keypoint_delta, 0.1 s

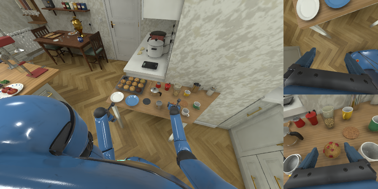R 318 788 525, 28 60 75, 94 0 -35, 85. L -264 739 377, -2 93 38, 74 26 -61, 94. Base. Camera 872, 0 77 64, 100 0 0

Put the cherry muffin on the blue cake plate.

R505525513 L500500500
